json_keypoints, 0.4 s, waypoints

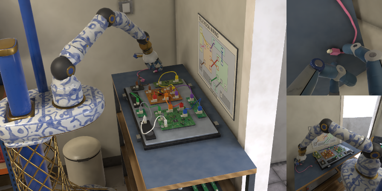R 579 405 24, 28 23 -93, 82 44 36, 38, tips 0 28 103, 23 13 147, -23 13 146. Base. Camera 104 -1693 1053, 16 86 -49, 97 -22 -6
{"arm": {"points": [545.1, 377.6, 135.3, 555.3, 392.4, 13.2, 603.1, 417.8, 34.0], "thumb": [0.0, 28.2, 102.5], "index": [22.6, 13.2, 147.2], "middle": [-22.9, 13.4, 146.4]}, "base": [0.0, 0.0, 0.000]}

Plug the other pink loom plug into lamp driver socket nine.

{"arm": {"points": [544.5, 378.6, 126.7, 555.1, 393.5, 4.6, 602.7, 418.7, 25.5], "thumb": [0.0, 28.4, 102.2], "index": [23.2, 13.3, 147.7]}, "base": [0.0, 0.2, 0.000]}
